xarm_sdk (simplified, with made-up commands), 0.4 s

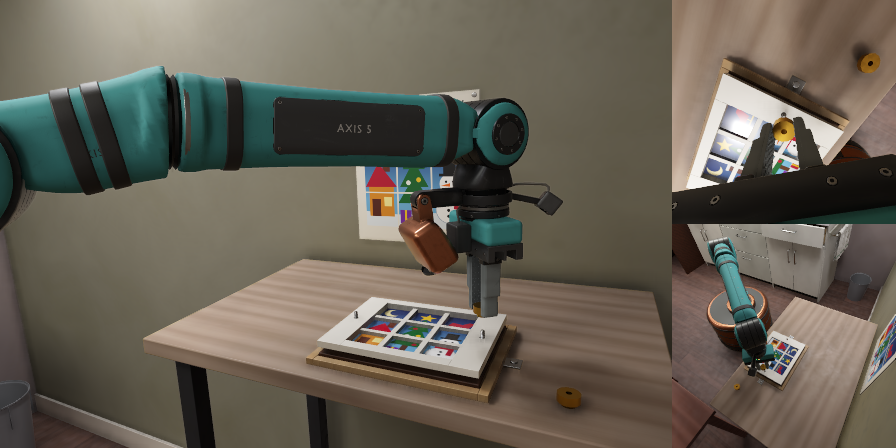R 726 -631 81, 0 0 -100, -83 -56 0, 23. Camera 93 -699 326, 90 39 -20, 39 -92 -6
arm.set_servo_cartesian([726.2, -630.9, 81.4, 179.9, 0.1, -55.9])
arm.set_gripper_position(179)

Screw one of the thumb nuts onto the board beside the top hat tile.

arm.set_servo_cartesian([726.1, -630.0, 72.4, 179.9, 0.1, -56.0])
arm.set_gripper_position(103)
